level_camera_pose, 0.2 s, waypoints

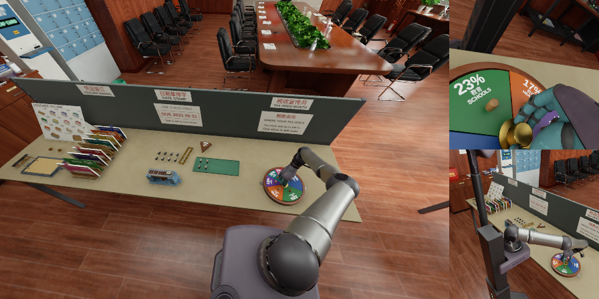R 398 907 451, 0 100 0, -75 0 -66, 23, tips 15 28 124, 24 66 125, 6 66 125, -10 40 64, -21 39 58. Base. Head 8 51. Camera 1757, 0 78 63, 100 0 0
R599727363500600500425500434023t500500500i500500500m500500500r500500500l500500500 B500500500 E500500

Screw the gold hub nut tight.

R599727363500600500409500458008t503522493i498487496m500488495r500500497l501500498
